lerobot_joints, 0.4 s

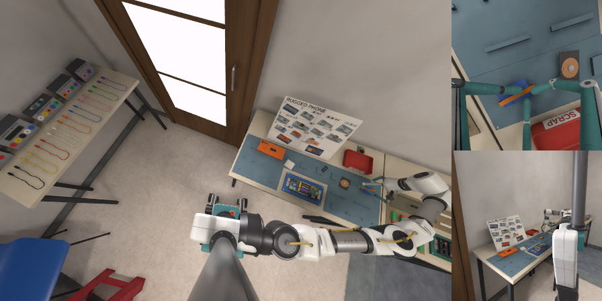R joints 100 87 -107 38 -75 87 103, 361 -804 3, 1 12 -99, 89 45 6, 19, tips 0 -16 168, 13 8 168, -13 8 168. Torso joints 274. Base. Camera 120 -5 949, 36 6 -93, 15 -99 -1
{"j1.pos": 100.2, "j2.pos": 87.1, "j3.pos": -106.6, "j4.pos": 37.9, "j5.pos": -75.3, "j6.pos": 87.3, "j7.pos": 102.8, "grip.pos": 11, "thumb_x.pos": 0.0, "thumb_y.pos": -15.9, "thumb_z.pos": 167.7, "index_x.pos": 13.3, "index_y.pos": 8.0, "index_z.pos": 167.8, "middle_x.pos": -13.4, "middle_y.pos": 8.0, "middle_z.pos": 167.6, "t1.pos": 273.8, "forward.pos": 0.0, "left.pos": 0.0, "turn_left.pos": 0.0}

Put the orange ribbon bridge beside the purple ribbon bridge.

{"j1.pos": 101.2, "j2.pos": 87.0, "j3.pos": -105.9, "j4.pos": 37.5, "j5.pos": -76.7, "j6.pos": 88.6, "j7.pos": 102.7, "grip.pos": 11, "thumb_x.pos": 0.0, "thumb_y.pos": -15.4, "thumb_z.pos": 167.9, "index_x.pos": 13.5, "index_y.pos": 7.7, "index_z.pos": 167.9, "middle_x.pos": -13.3, "middle_y.pos": 7.6, "middle_z.pos": 167.8, "t1.pos": 273.8, "forward.pos": -0.1, "left.pos": -0.1, "turn_left.pos": 0.0}
